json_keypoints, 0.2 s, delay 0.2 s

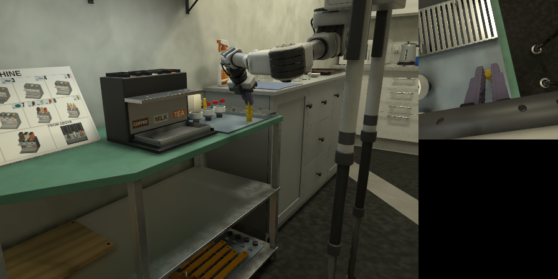R 549 47 896, -1 -58 -82, -100 0 1, 11. Base. Camera -147 1172 1103, 61 -74 -27, -78 -63 -3
{"arm": {"points": [550.0, 116.1, 994.0, 564.4, 47.0, 895.7, 533.5, 47.1, 896.0]}, "base": [0.0, 0.0, 0.000]}

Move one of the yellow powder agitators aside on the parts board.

{"arm": {"points": [549.8, 115.9, 988.7, 559.1, 47.0, 890.4, 538.7, 47.0, 890.6]}, "base": [-0.1, 0.1, 0.000]}
